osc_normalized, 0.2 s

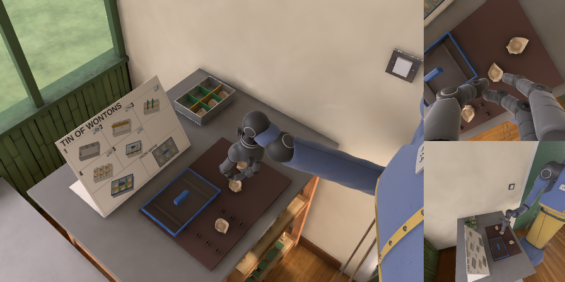R 500 -350 97, 14 -5 -99, -90 -42 -11, 7, tips 0 -23 177, 15 24 178, -15 -10 160. Base. Camera 417 464 1171, 14 -65 -74, -98 -21 0

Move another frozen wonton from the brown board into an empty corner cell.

[0.000, 0.000, 0.000, 0.000, 0.000, 0.000, 0.80, 0.000, -0.042, 0.001, 0.000, 0.012, 0.000, 0.000, 0.000, 0.000, 0.000, 0.000, 0.000]
